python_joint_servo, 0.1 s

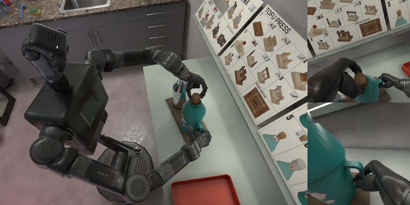R joints 64 11 -89 57 -78 21 -160, 550 120 897, -24 66 -71, 94 35 0, 0, tips 15 49 122, 24 47 125, 6 51 126, -10 43 55, -23 42 51. L joints 59 42 -41 116 43 -98 79, 507 186 1131, 14 -32 -94, -91 -41 0, 35, tips 15 -21 124, 24 -70 125, 7 -72 125, -10 -40 61, -21 -40 55. Torso joints 385. Base. Camera 445 -368 1849, -15 56 -82, 98 17 -7
right.servo_j([1.108, 0.184, -1.555, 1.002, -1.362, 0.370, -2.788])
right.gripper.move(0.000)
right.move_thumb(0.015, 0.049, 0.122)
right.move_index(0.024, 0.047, 0.125)
right.move_middle(0.006, 0.051, 0.126)
right.move_ring(-0.010, 0.043, 0.055)
right.move_little(-0.023, 0.042, 0.051)
left.servo_j([1.031, 0.726, -0.722, 2.024, 0.752, -1.705, 1.381])
left.gripper.move(0.035)
left.move_thumb(0.015, -0.021, 0.124)
left.move_index(0.024, -0.070, 0.125)
left.move_middle(0.007, -0.072, 0.125)
left.move_ring(-0.010, -0.040, 0.061)
left.move_little(-0.021, -0.040, 0.055)
torso.move(0.385)
base.move(0.000, 0.000, 0.000)

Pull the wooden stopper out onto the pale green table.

right.servo_j([1.109, 0.185, -1.556, 1.004, -1.362, 0.370, -2.786])
right.move_thumb(0.016, 0.055, 0.120)
right.move_index(0.022, 0.043, 0.123)
right.move_middle(0.006, 0.045, 0.123)
right.move_ring(-0.011, 0.044, 0.055)
right.move_little(-0.022, 0.042, 0.051)
left.servo_j([1.105, 0.713, -0.719, 2.036, 0.823, -1.752, 1.371])
left.gripper.move(0.020)
left.move_thumb(0.016, -0.034, 0.121)
left.move_index(0.023, -0.062, 0.123)
left.move_middle(0.007, -0.069, 0.123)
left.move_ring(-0.010, -0.040, 0.058)
left.move_little(-0.021, -0.040, 0.053)
